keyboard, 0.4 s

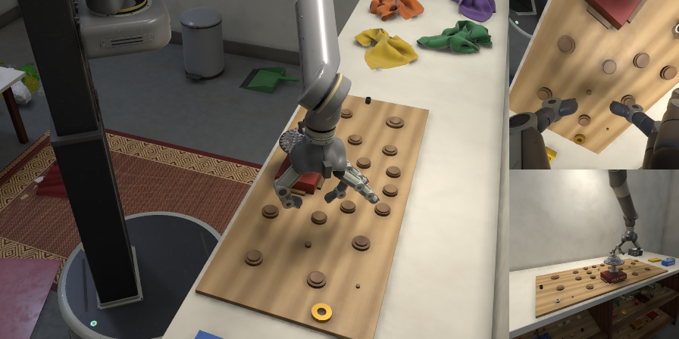R 121 803 864, -1 100 1, 98 0 22, 50, tips 0 -38 160, 30 125 157, 0 35 162, -30 124 157. Base. Camera 924, 0 64 77, 100 1 0

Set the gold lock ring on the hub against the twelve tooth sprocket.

> d1 f27 s94 e2
